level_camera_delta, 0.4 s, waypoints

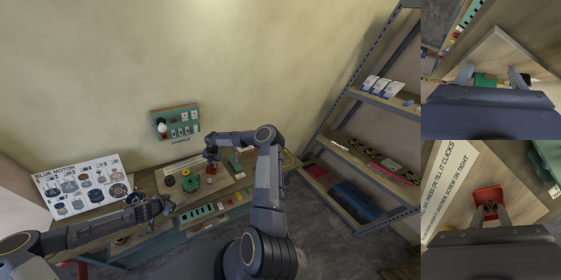R 12 727 564, 1 100 0, 94 0 -34, 30. L -199 759 354, 32 74 59, -88 0 48, 76. Base. Camera 1496, 0 67 74, 100 0 0

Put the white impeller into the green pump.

R500501500500500500519 L500507500499500501501
